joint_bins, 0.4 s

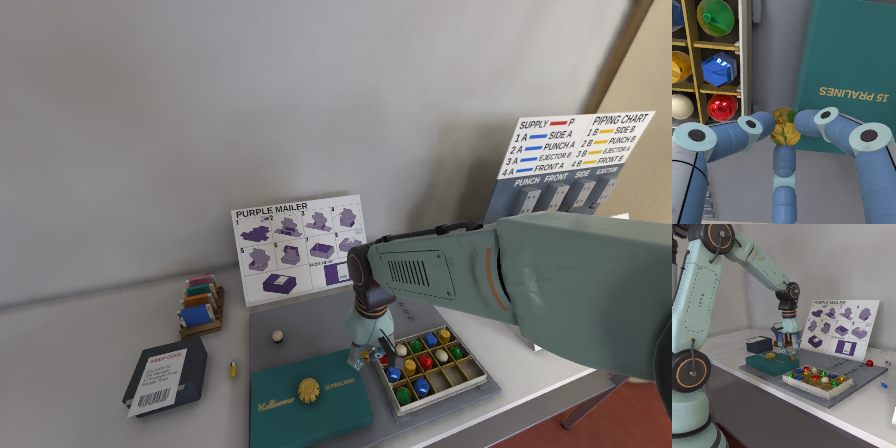R joints -22 5 112 -4 53 -59, 370 148 955, 0 1 -100, 13 99 1, 19, tips 0 -16 146, 15 9 147, -15 9 146. Torso joints 187. Base. Camera 68 210 1460, 86 0 -51, 0 -100 0

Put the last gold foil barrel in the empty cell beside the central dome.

176 111 150 139 122 63 7 128 128 128 128 128 128 128 128 128 128 128 128 128
